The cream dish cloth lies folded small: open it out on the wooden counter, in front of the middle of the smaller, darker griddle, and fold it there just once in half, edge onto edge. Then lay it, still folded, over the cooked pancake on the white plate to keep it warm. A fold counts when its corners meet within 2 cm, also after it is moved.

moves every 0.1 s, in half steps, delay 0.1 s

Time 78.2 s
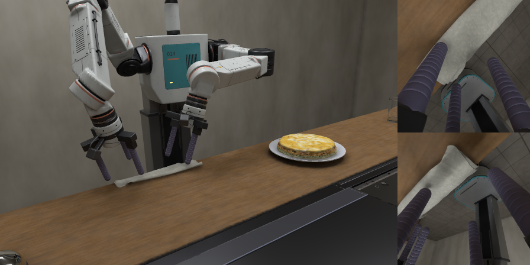C517 R445587444515595526416526452094e415462500 L482587460469593482405469503069e559523552

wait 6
R511500489 L509502490
R520500474 L518502475
R526500463 L523502467
R528500458 L526502463e469512489
R530500457 L525502461e466514491
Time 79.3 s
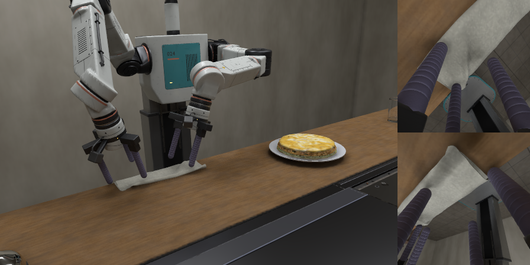C517 R449587437514595527416526453094e418466498 L486587454469593482405469503068e556523551

R530500457 L526502463e462508488
R531500459 L526502463e455508486
R529500460 L526502463
R527500465 L522502469
R520500474 L519502477
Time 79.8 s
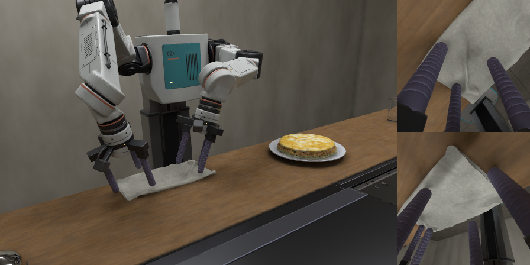C517 R456587425514595527416526453094e424476492 L492587443469593483405469503068e546525548

R512500486 L510502487
hold
hold
R502500504
L502500504
L501492508
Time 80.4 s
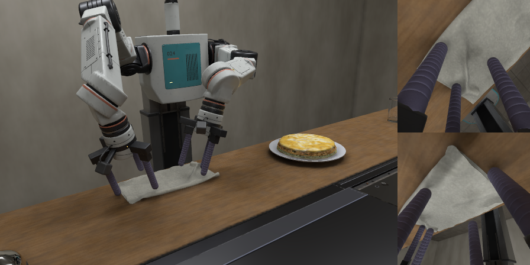C517 R458587422514595527416526453094e426480490 L494587441469593482405469503068e541524547

L501482513497500499500
L498480522493502494500
L499486533492504490497
L499490539488504488500e552496515
L499492544488504486500
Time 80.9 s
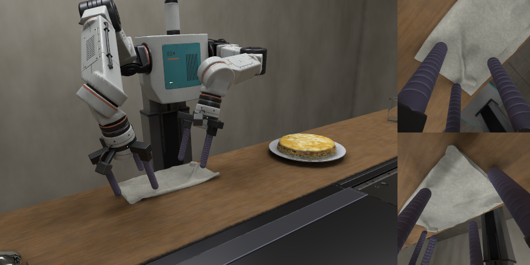C517 R458587422514595526416526453094e426479490 L494584446474594477403475506066e550522549

L499492539488504488500
L500494530492504490500
L500498520
L499498509499502498500
hold
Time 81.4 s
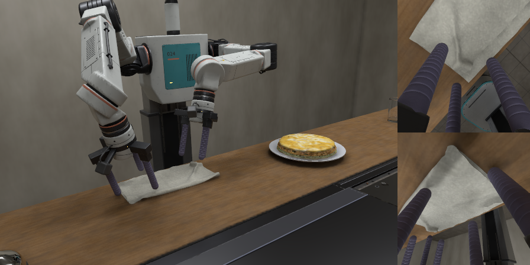C517 R458587422514595526416526453094e426480490 L493583453481594470402484511066e562518553

hold
L501498502
hold
hold
L500500500
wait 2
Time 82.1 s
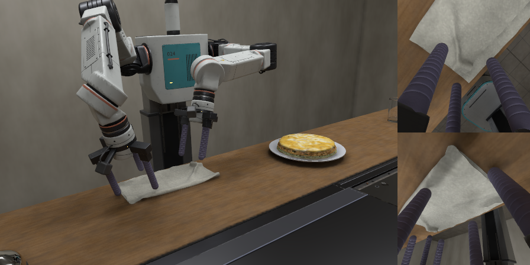C517 R458587422514595526416526453094e426480490 L493583453482594470402484511066e561518553

hold
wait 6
R500500506500498500505 L504496494502506504505
R499500509 L508494484503514507514
R500500506500498500500 L511494474505522511500
R500502504497500499500 L510492468505526513509
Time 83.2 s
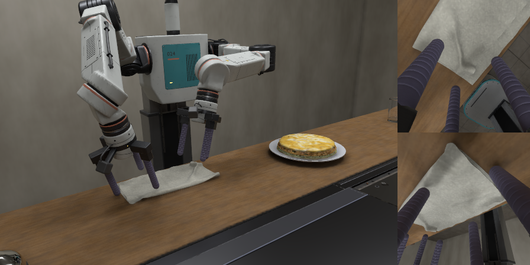C517 R458587423514596526416526452099e426479491 L494583450476593474404480518080e560520552

R500502504497500497500 L509492470505524511500
R500502504497500497500 L508494477504520509500
R500502504497500497500 L509494479504518509503
R500504504496500495500 L509498479501514508500
R502504504494500496500 L508504482500510504500
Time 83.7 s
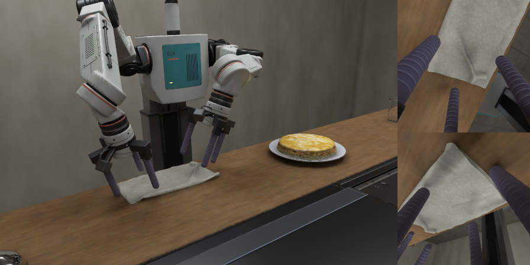C517 R458588423517596522417526450099e425476492 L497581442462591485412469536092e546523548

R502504504495500498500 L505510491501506502500
R502504504497500497500 L500514504
R500504504496500495500 L498514512
R502504504497500497500 L497508514
R502504504497500499500 L492506518
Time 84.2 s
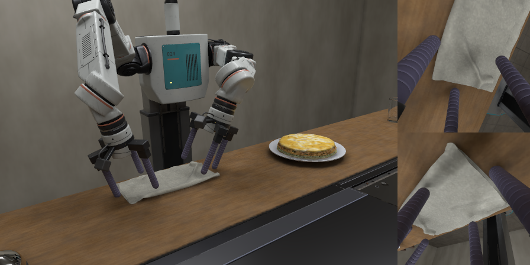C517 R458588423520597516418526449099e422474493 L497585440460591487414467540092e536524546

R502504504499500498500 L489510520
R502504504499500498500 L494508516
hold
L498504505
hold
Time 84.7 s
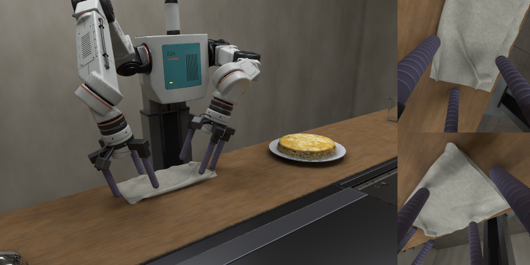C517 R458589423521597514418526448099e421473493 L495586443460591486414468540092e543525547

hold
hold
L499504509498504501503e495514498
L498506512497508499500e502516504
L499506509494506496500
L500508504493502494500
